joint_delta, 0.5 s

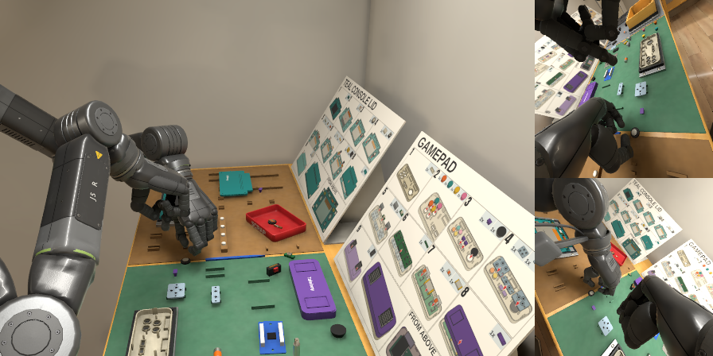R joints 38 40 -39 137 37 -101 48, 376 -149 130, 0 0 -100, 98 22 0, 0, tips 21 44 80, 17 47 124, 6 43 74, -10 40 66, -22 38 60. L joints 45 11 -54 92 53 -73 -17, 428 -76 22, 0 0 -100, -27 96 0, 4, tips 18 -33 106, 18 -61 108, 6 -43 74, -10 -40 66, -21 -39 60. Torso joints 333. Base. Camera 279 -889 538, 33 85 -41, 93 -36 -1

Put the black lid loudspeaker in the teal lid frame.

Rt501501500i500500500m500500500r500500500l500500500 L490501495507492505504499t500499500i500501500m500500500r500499500l500500499 B500500500
